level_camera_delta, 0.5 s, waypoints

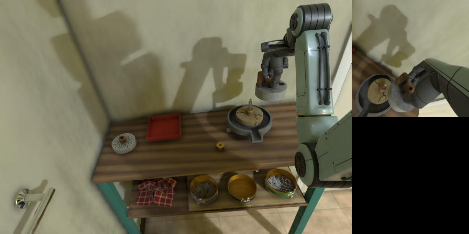R 283 414 671, 0 100 0, 1 0 100, 30, tips 20 31 149, 31 79 150, 8 81 150, -13 51 67. Base. Camera 647, -9 62 78, 99 14 0

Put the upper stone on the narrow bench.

R601604487500499500485t503532489i498485495m499484493r500500500 B500500500
